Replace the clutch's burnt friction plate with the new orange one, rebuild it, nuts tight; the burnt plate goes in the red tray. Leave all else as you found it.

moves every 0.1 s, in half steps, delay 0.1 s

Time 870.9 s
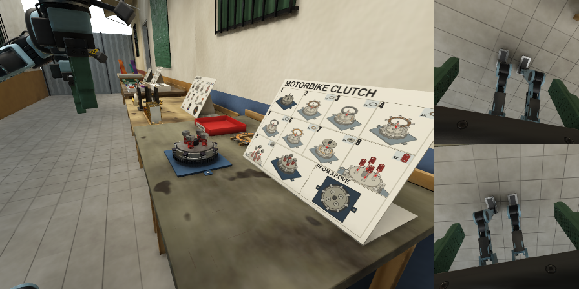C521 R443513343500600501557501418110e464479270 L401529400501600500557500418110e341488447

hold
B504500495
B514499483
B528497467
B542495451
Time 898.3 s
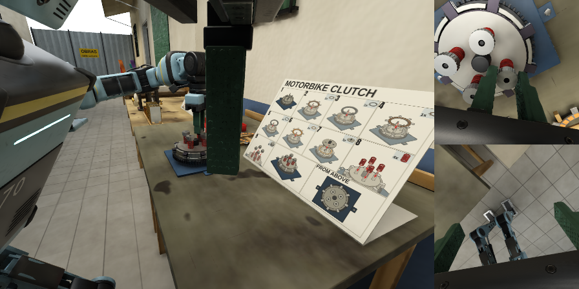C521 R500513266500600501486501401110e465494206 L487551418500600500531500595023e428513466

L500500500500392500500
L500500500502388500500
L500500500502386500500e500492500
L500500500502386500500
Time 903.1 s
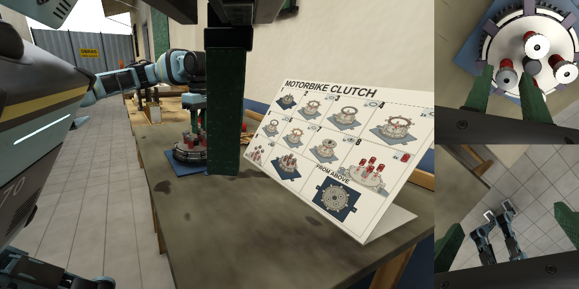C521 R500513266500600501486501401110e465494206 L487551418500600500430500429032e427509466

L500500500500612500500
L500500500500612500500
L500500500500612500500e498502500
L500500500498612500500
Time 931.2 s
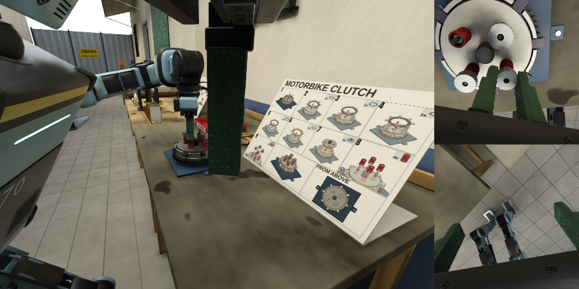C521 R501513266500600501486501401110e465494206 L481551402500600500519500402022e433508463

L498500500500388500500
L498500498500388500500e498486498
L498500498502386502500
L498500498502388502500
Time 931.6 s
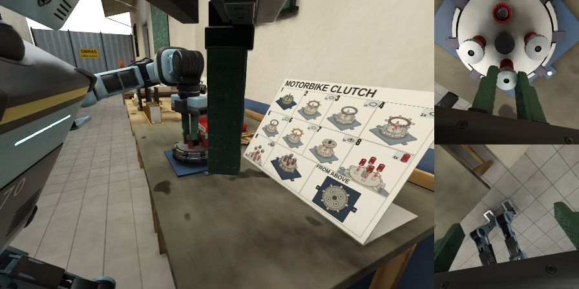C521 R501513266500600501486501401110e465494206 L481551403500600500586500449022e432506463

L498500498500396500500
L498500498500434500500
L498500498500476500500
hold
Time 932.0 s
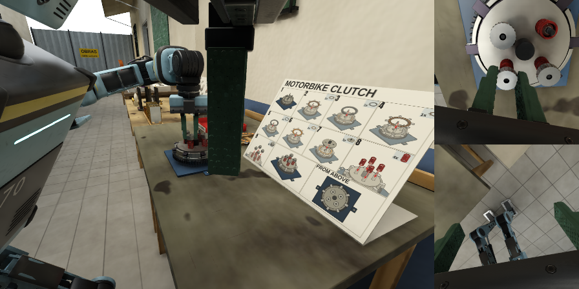C521 R501513266500600501486501401110e465494206 L481551403500600500599500516022e432505462

hold
L500500498500500500510
hold
hold
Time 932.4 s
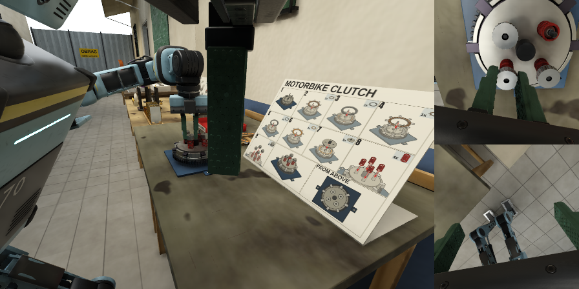C521 R501513266500600501486501401110e465494206 L481551403500600500598500518026e432505462

L500500500
L500500500500508500500
L500500500500548500500e502498498
L500500500500590500500
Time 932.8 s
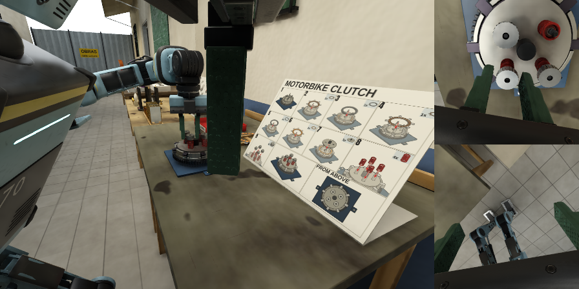C521 R501513266500600501486501401110e465494206 L481551402500600500599500516032e432505462

L500500500500608500500
L500502500498612500500
L500500500498612500500e500504500
L500500502500612500500
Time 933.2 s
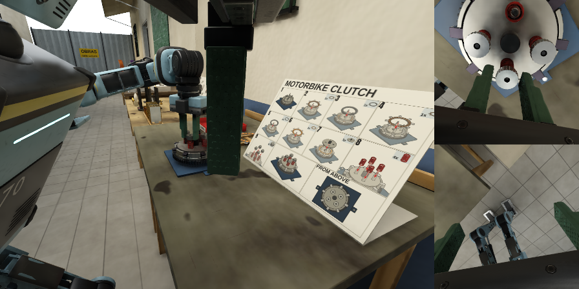C521 R501513266500600501486501401110e465494206 L481551402500600500584500445032e432507463

L500498500500614500500
L500500500500612500500
L500502500500612500500e502506500
L500500500500612500500
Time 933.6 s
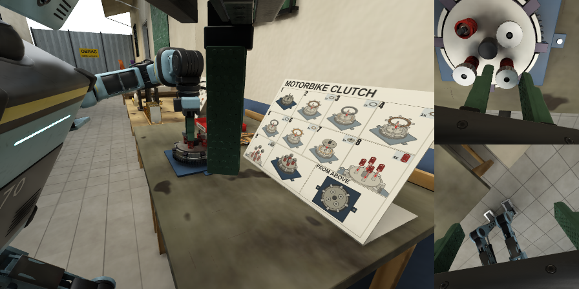C521 R501513266500600501486501401110e465494206 L481551402500600500516500401032e433509463

L500500500500614500500
L500500500500612500500e504508500
L500500500500612500500
L500500500500612500500
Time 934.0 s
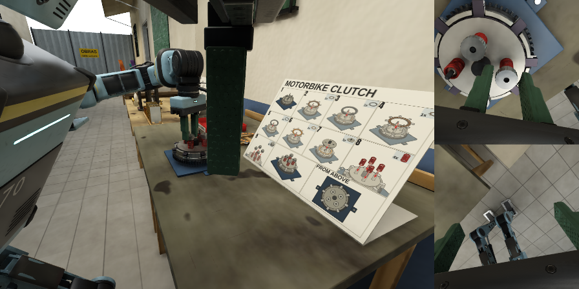C521 R501513266500600501486501401110e465494206 L481551402500600500437500422032e433511462

L500500500500614500500e502508500
L500500500500614500500
L500500500500612500500e500502500
L500500500500612502500
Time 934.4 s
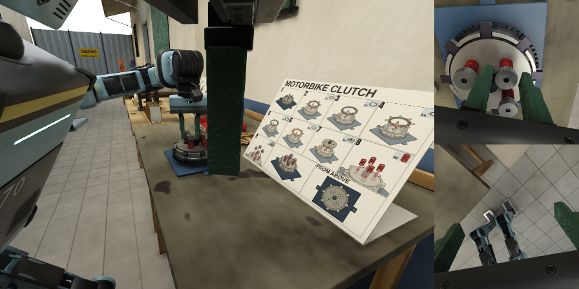C521 R501513266500600501486501401110e465494206 L481551402500600500400500495032e434512462

L500500500500612500500
L500502500498612500500
L500500500498612500500e500504500
L500500500500612500500
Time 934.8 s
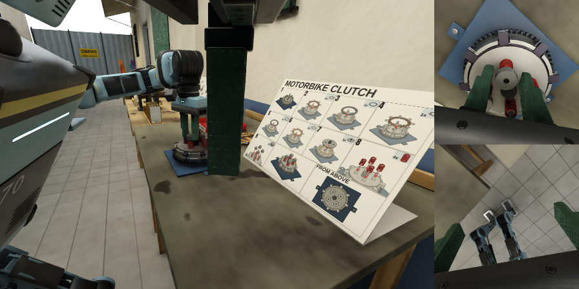C521 R501513266500600501486501401110e465493206 L481551402500600500429500570032e434514462

L500498500500612500500
L500500500500614500500
L500500500498614500500e502508500
L500502500498606500500
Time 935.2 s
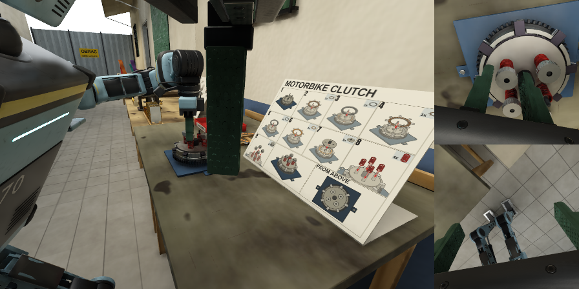C521 R501513266500600501486501401110e465493206 L481551402500600500505500600032e435516462

L500500500500566500500
hold
hold
L500502500500500500478
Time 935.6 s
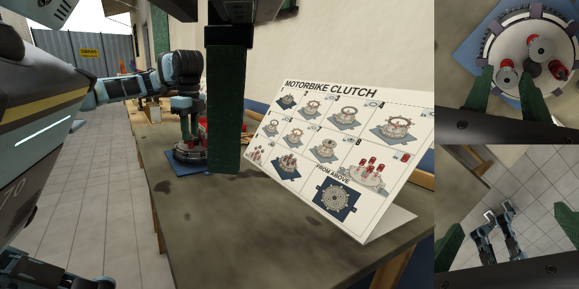C521 R501513266501600501486501401110e465494206 L481551402500600500553500585032e435517462

hold
L500500500
hold
L500500500500492500500
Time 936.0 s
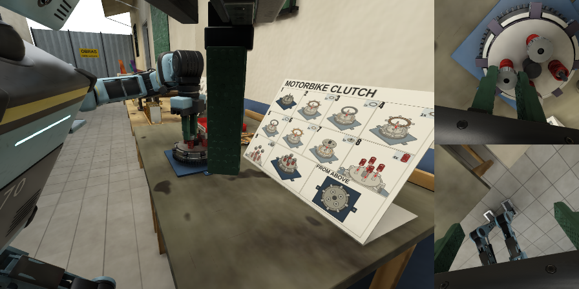C521 R501513266500600501486501401110e466494206 L481551402500600500553500585022e435517462

L500500500500452500500e498492500
L500500500500412500500
L500500500500392500500
L500500500500388500500e498490500
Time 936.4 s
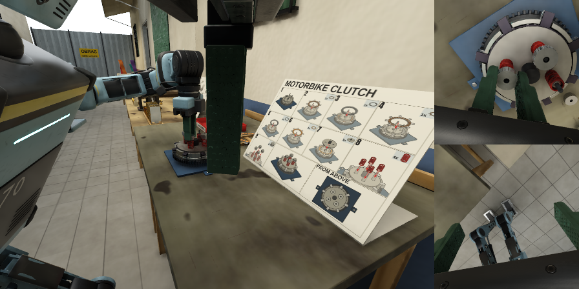C521 R501513266501600501486501401110e465494206 L481551402500600500522500598022e435516462

L500500500500386500500
L500500500502386500500
L500500500502388500500e500492500
L500500500502388500500
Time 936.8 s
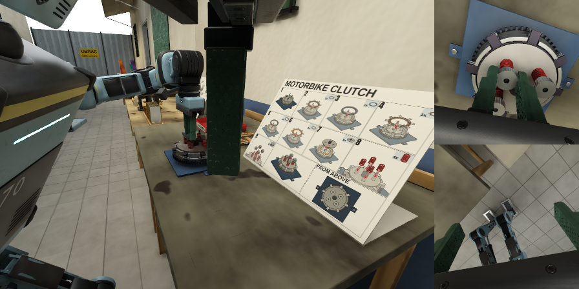C521 R501513266500600501486501401110e465494206 L481551402500600500442500582022e434515462

L500500500502388500500
L500500500500388500500e496486500
L500500500500386502500
L498500500502388502500
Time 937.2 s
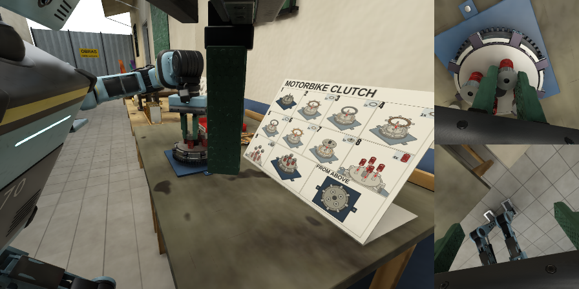C521 R501513266500600501486501401110e465494206 L481551402500600500401500512022e434513462

L498500500502386502500
L498500500500386502500e498488500
L498500500500388500500
L498500500502388500500
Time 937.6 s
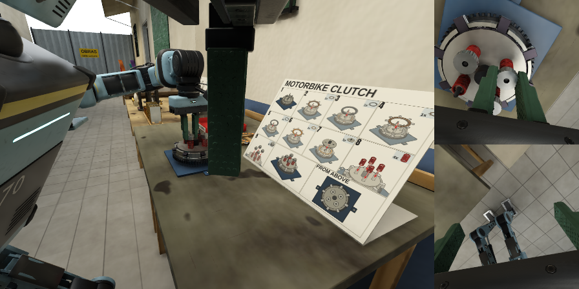C521 R501513266500600501486501401110e465493206 L481551402500600500425500434022e433511462

L498500500500388502500
Re498500500 L498500500500388502500e498488500
L498500500502386500500
L498500500502388500500
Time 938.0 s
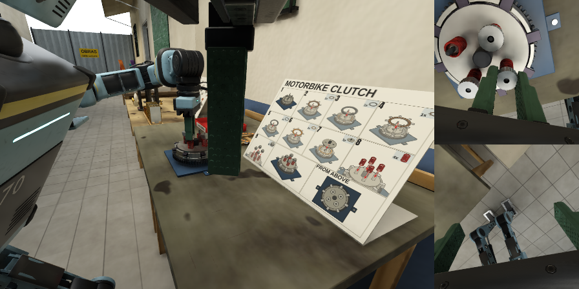C521 R501513266500600501486501401110e465493206 L481551402500600500499500400022e433509463

L498500500500388502500e498486498
L498500500500386502500
L498500500500386502500
L498500500500388502500
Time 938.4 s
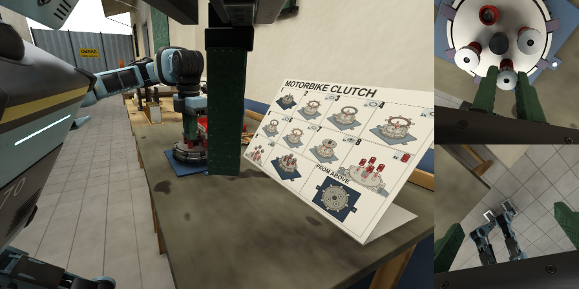C521 R501513266500600501486501401110e465494206 L481551402500600500573500432022e432506463

L498500500502388502500
L498500500502394502500e500488498
L498500500500434502500
L498500500500476500500
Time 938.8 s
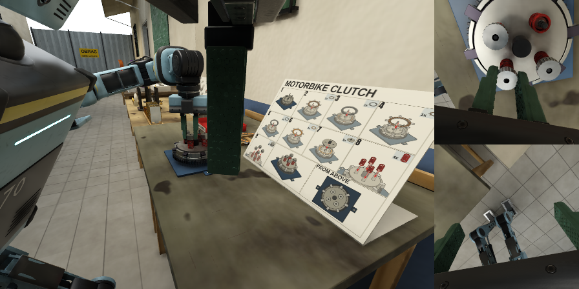C521 R501513266500600501486501401110e465493206 L481551402500600500600500507022e432505462

hold
hold
L500500500500500502510
hold
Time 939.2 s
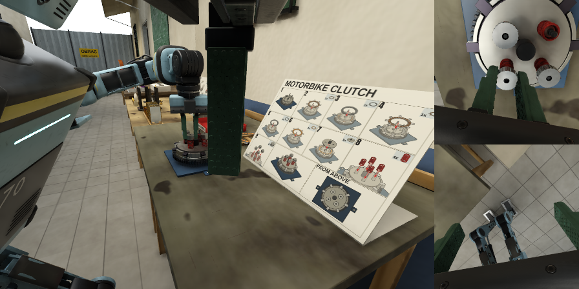C521 R501513266500600501486501401110e465493206 L481551402501600500598499518022e432505462

L500498500500502500500
hold
L500500500500508500500
L500500500500546500500
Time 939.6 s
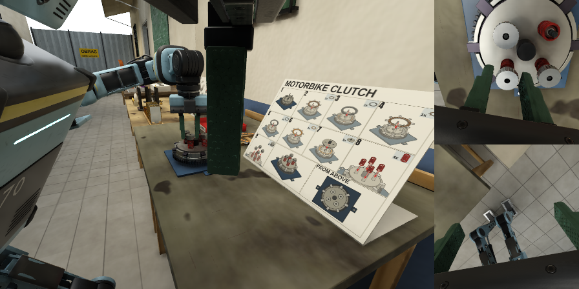C521 R501513266500600501486501401110e465493206 L481551402500600500598500518032e432505462

L500500500500588500500
L500500500500610500500e500506502
L500500498498612500500
L500500498498612500500
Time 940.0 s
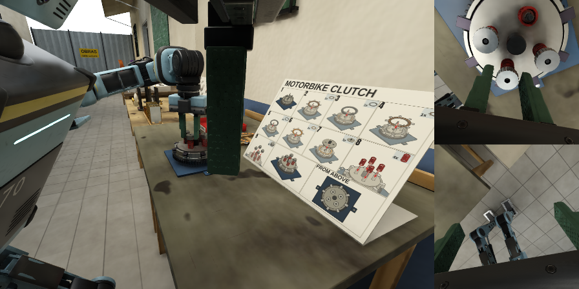C521 R501513266500600501486501401110e465493206 L481551403500600500593500464032e432506462

L500500500500612500500e502506500
L500500500500614500500
L500500500500612500500
L500502500498614500500e504508498
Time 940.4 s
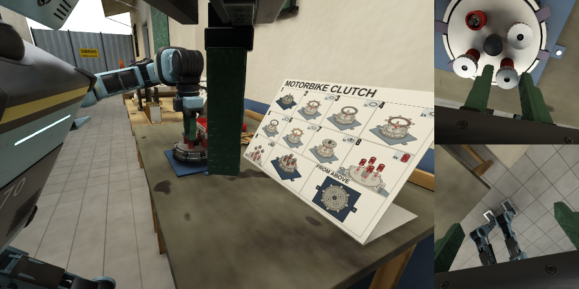C521 R501513266500600501486501401110e465493206 L481551402500600500536500407032e433508462

L500500500498614500500
L500500502500612500500
L500500502500612500500e502508500
L500500500500614500500
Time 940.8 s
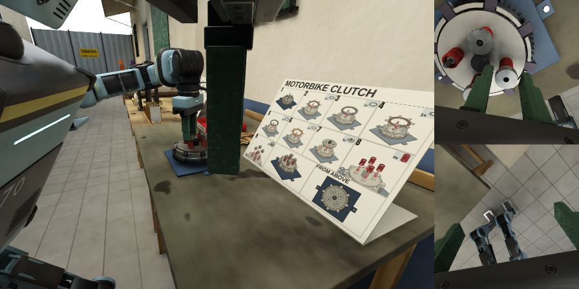C521 R501513266500600501486501401110e465493206 L481551402500600500455500411032e433510463

L500500498500614500500
L500500500500612500500e502506500
L500500500500612500500
L500500500498612500500
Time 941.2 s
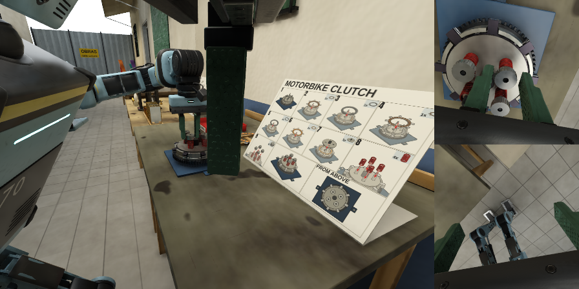C521 R501513266500600501486501401110e465493206 L481551402500600500403500474032e434512462

L500500500498612500500e500504500
L500500500500612500500
L500500500500612500500
L500502500500612500500
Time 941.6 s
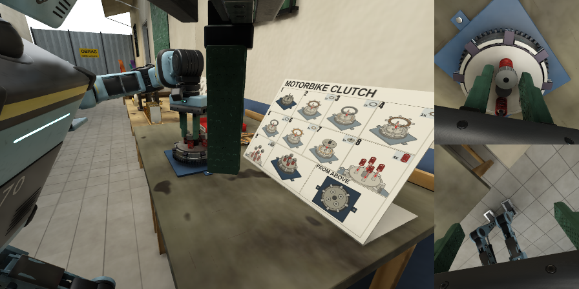C521 R501513266501600501486501401110e465493206 L481551402500600500416500554032e434513462

L502500500500606500500e500506502
L500500500500566500500
L500500500500524500500
hold
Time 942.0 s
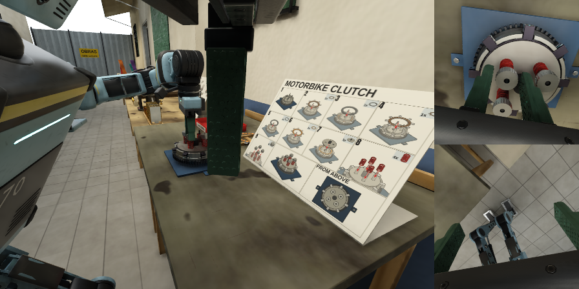C521 R501513266500600501486501401110e465493206 L481551402500600500470500596032e435515462

L500500500500500500478
hold
hold
hold
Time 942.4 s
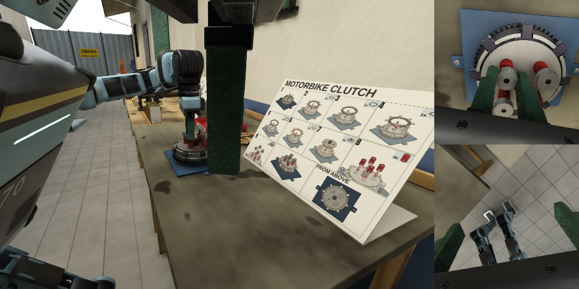C521 R501513266500600501486501401110e465493206 L481551402500600501472499596023e435515462

L500500500500492500500
L500500500500454500500
L500500500500412500500
L500500500500392500500e496492502
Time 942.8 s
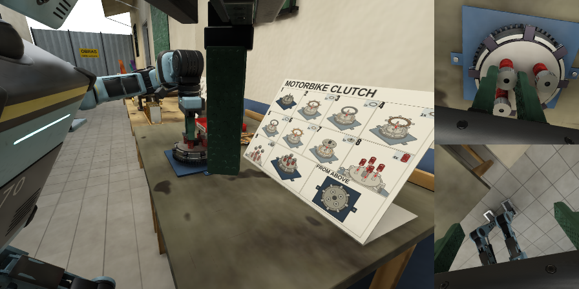C521 R501513266500600501486501401110e465493206 L481551402500600500459500591022e435515462

L500500500500388500500
L500500500502386500500
L500500500502388500500e498486500
L500500500502388500500
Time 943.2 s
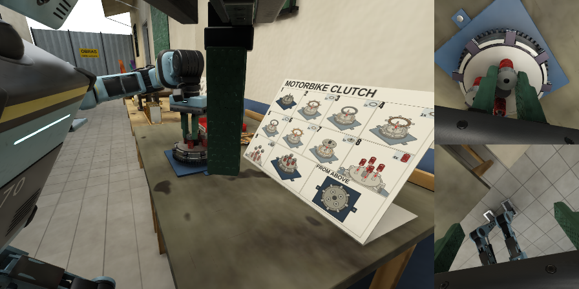C521 R501513266500600501486501401110e465493206 L481551402500600500405500532022e434513462

L498500500500388500500
L498498500500388500500
L498498500502388502500e500490500
L498498500502386502500
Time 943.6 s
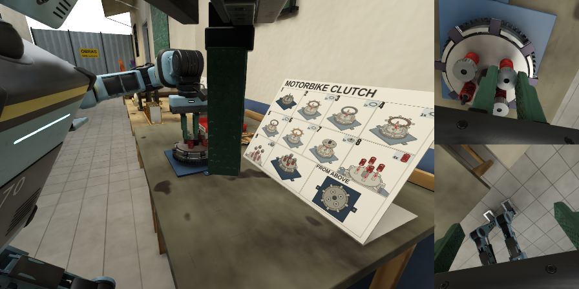C521 R501513266500600501486501401110e465493206 L481551402500600500413500451022e434512462

L498498500502388500500e498488498
L498498500500388500500
L498498500500388500500e498488498
L498498500500388500500
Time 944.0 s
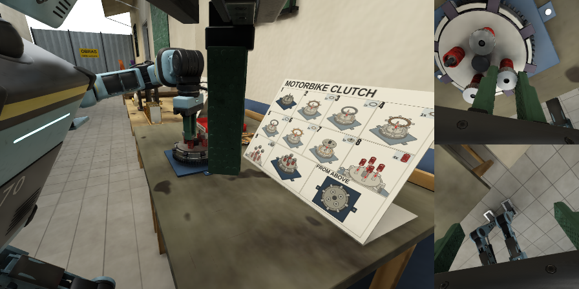C521 R501513266500600501486501401110e465493206 L481551402500600500478500403022e433510462

L498498500500388500500
L498498500502386502500e500488498
L498500500500386502500
L498500498500388500500
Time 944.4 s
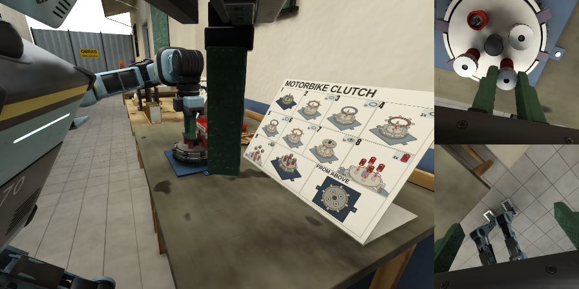C521 R501513266500600501486501401110e465493206 L481551402500600500558500418022e433507462

L500500500500388500500e498488498
L500498500502388500500
L500498500502396500500
L500494498500434500500
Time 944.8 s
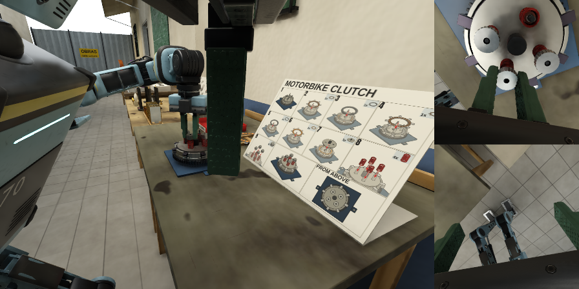C521 R501513266500600501486501401110e465493206 L481551403500600500599500488022e432505462

L500490500
L500492500500496500500
L500496500
hold
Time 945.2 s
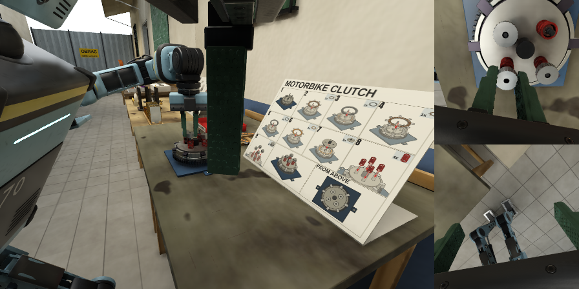C521 R501513266500600501486501401110e465493206 L481550402500600500598500518022e432504462

hold
L500490500
L500480502500502500500
L505472510500516500500e496484498
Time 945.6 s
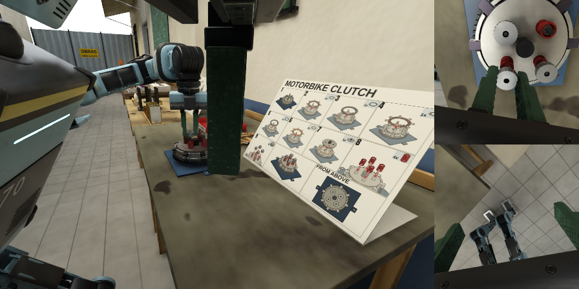C521 R501513266500600501486501401110e465493206 L481548402500600500598500518022e432504462

L515468525500530500500
L527478550500534500500
L539492570500534500500
L544500582500536500500
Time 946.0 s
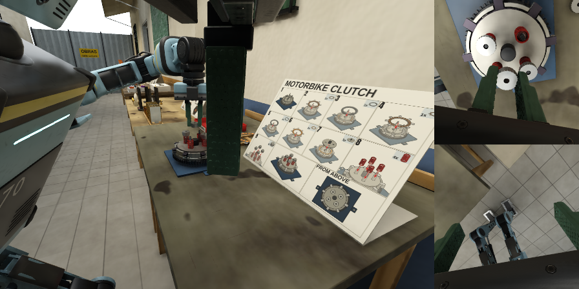C521 R501513266500600501486501401110e465493206 L485543410500600500600500497022e430502463

L547500586500536500500
L549500586500536500500
L549502586500536500500e496504502
L547508584502536498500e500500500
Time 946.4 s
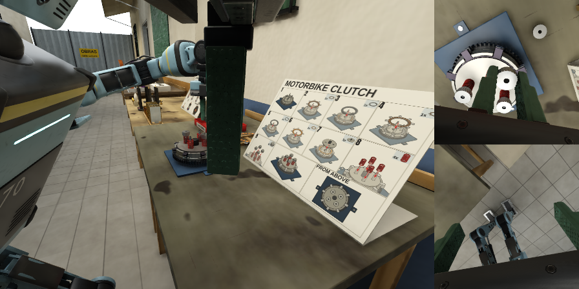C521 R501513266501600501486501401110e465493206 L495543429499600499596501471022e428506464

L544520578502536498500
L534550561502536498500
L522578538500536500500
L510590517500536500500
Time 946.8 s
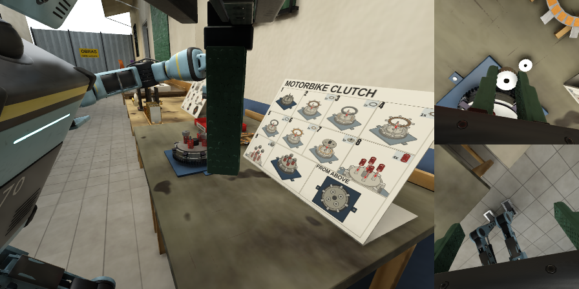C521 R501513266500600501486501401110e465493206 L503550443500600500584500446022e429508464

L503590506500536500500
L498578500500534498500
L498562498500528498500e494520505
L500540498500516500500e500508500
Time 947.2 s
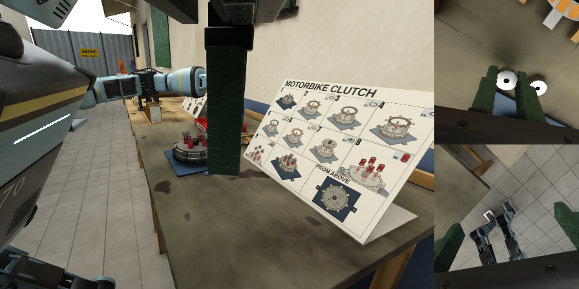C521 R501513266500600501486501401110e465493206 L503568445500600500568500427022e429516466

L500522500500506500500
L502508500
L500504500
hold
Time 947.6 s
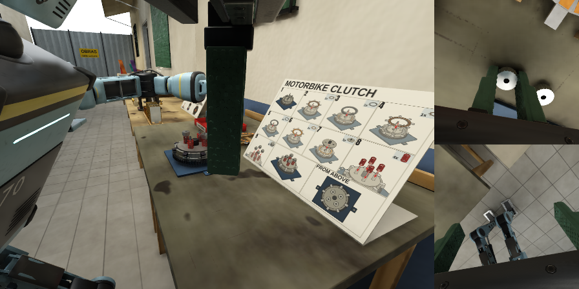C521 R501513266500600501486501401110e465493206 L504573445500600500564500423022e429517466

hold
L500502500500500500512
hold
hold
hold
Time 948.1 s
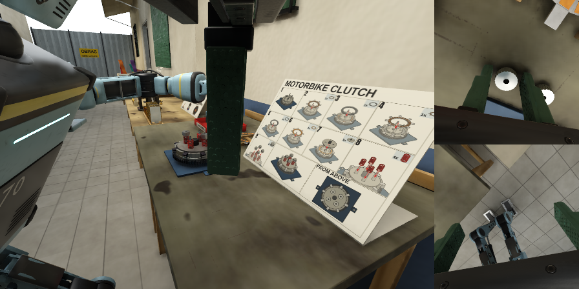C521 R501513266500600501486501401110e465493206 L504573445500600500564500423034e429517466

L500488500500502500500
L500468500500506500500
L500444500500516500500
L500422500500528500500
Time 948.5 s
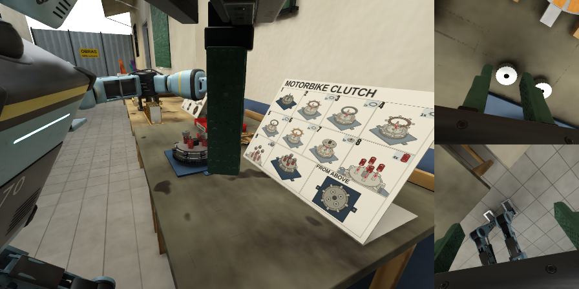C521 R501513266500600501486501401110e465493206 L504568445500600500561500421034e429516466

L499410490500536500500
L494408477500538500500e505462491
L485426453500538500500e507464491
L477454428500538502500
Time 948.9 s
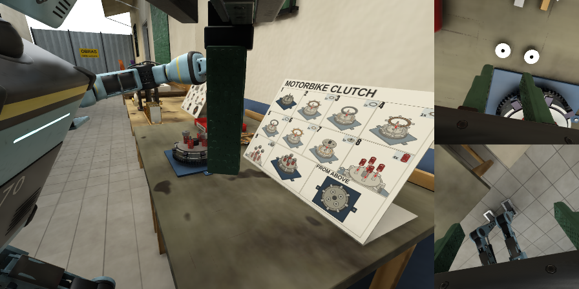C521 R501513266501600501486501401110e465493206 L503549441501600500539500408034e429510465

L469482411500540502500
L468492403500540500500
L469500407500538500500
L471500414498538500500e519490486
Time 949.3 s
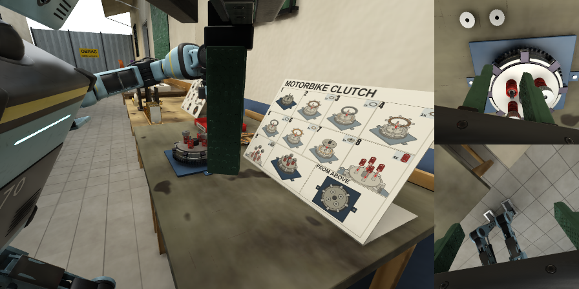C521 R501513266500600501486501401110e465493206 L496545422500600501510501401034e432507463

L477502430498538502500
L483500449500538502500
L491500469500554500500
L497500486498584500500
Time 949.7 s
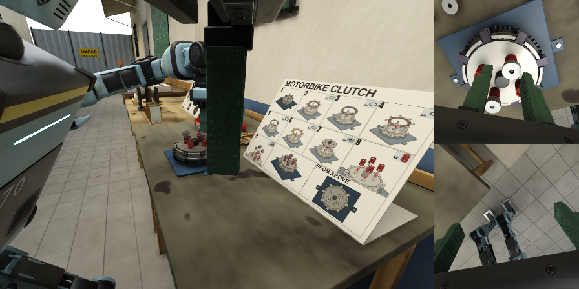C521 R501513266500600501486501401110e465493206 L492545408500600501480501402034e436506460

L500502498498604500500
L500502502498610500500e502508500
L500500500500612500500
L500500500500612500500e504504498
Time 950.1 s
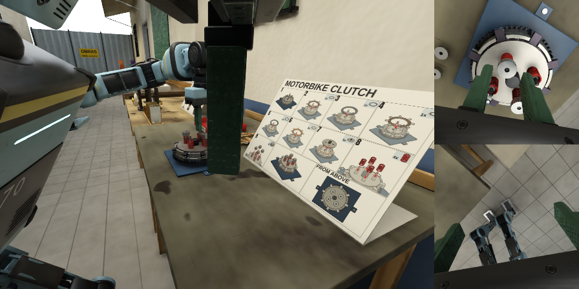C521 R501513266500600501486501401110e465493206 L492545408500600500418500443034e437508460

L500500500500614500500
L500500500498614500500
L500500500500614500500e502508502
L500500500500612500500
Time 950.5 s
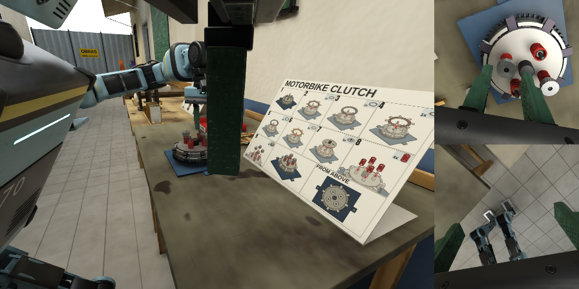C521 R501513266500600501486501401110e465493206 L492546407500600500403500523034e437510460

L500498500500612500500e502500500
L500500500500612500500
L500500500500612500500
L500502500498612500500
